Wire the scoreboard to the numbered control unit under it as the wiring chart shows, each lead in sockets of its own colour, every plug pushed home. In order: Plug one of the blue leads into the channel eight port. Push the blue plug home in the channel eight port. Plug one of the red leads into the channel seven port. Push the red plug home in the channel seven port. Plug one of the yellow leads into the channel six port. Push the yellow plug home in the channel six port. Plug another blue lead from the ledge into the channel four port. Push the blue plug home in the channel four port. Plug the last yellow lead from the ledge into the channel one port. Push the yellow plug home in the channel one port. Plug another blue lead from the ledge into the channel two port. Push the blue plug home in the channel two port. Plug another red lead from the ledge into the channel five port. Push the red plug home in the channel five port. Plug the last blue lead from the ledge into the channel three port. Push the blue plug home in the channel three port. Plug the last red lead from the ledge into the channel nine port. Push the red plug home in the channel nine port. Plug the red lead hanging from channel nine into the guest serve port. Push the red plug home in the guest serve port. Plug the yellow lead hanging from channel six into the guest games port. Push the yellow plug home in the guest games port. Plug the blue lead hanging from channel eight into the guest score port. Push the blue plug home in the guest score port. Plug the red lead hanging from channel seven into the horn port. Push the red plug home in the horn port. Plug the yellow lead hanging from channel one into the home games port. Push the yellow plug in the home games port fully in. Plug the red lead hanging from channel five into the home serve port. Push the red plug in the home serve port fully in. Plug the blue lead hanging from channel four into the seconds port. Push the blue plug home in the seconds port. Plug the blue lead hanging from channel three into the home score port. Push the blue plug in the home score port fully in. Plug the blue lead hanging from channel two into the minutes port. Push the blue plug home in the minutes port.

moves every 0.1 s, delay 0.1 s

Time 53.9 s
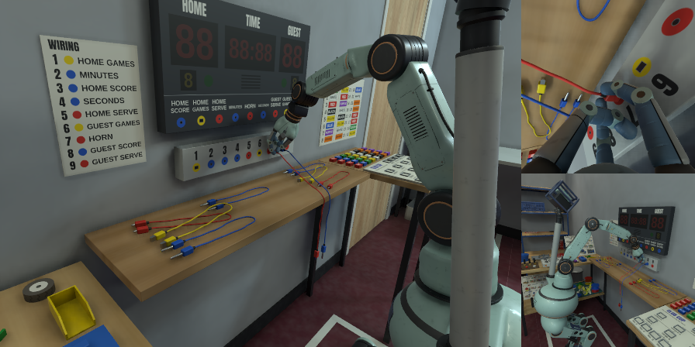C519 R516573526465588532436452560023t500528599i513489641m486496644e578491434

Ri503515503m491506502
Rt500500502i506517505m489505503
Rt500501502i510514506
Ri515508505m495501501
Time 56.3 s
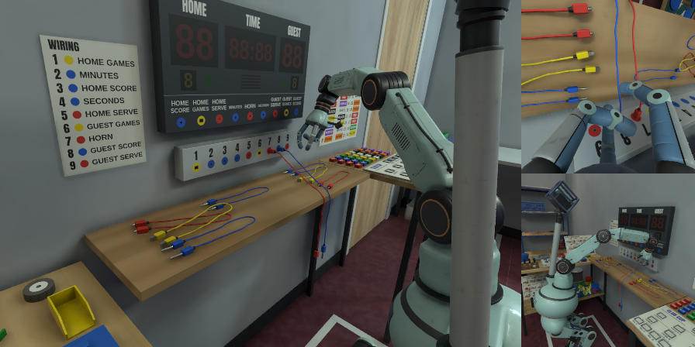C519 R550570532468591472418459461038t500528602i523513647m477513647e586510462

R520535508495473511500
R517537507495475512500
R515536506496479510500
R511532504497485508500
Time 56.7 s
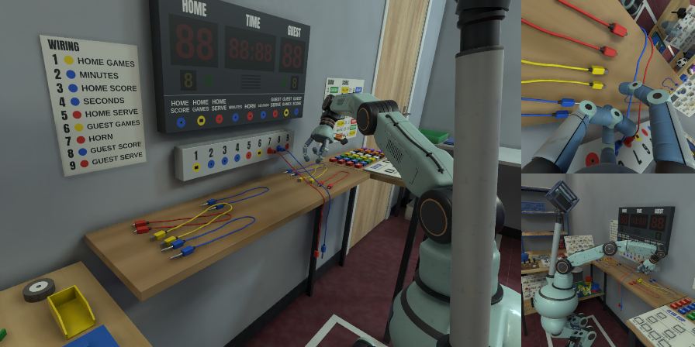C519 R558585535468583454447444437038t500528602i523513647m477513647e590530476

R506524501499491505500
R503515501500496502500
R501507500500499501500
hold
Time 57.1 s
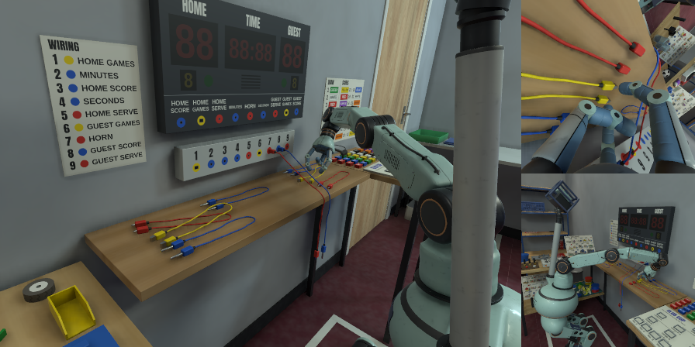C519 R561594535469580449458440432038t500528602i523513647m477513647e592542481

hold
hold
R497505498500499500500
R493511495
